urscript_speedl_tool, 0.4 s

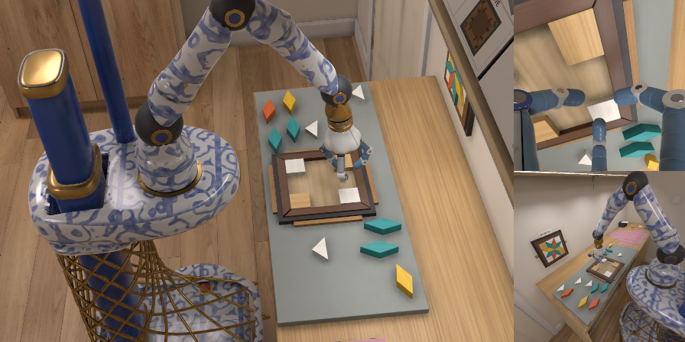R 132 1359 1326, 10 99 -8, 73 -13 -67, 39, tips 0 -27 132, 24 13 133, -25 14 133. Base. Camera 2230, -5 71 70, 100 7 0

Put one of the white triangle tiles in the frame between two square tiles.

speedl(in_tool([0.216, -0.185, -0.017, 0.13, -0.03, 0.24]), a=5)
rq_move(185)
set_thumb([0.000, -0.005, 0.001])
set_index([-0.008, -0.004, 0.000])
set_middle([0.006, -0.003, 0.000])
set_base([0.000, 0.000, 0.000])
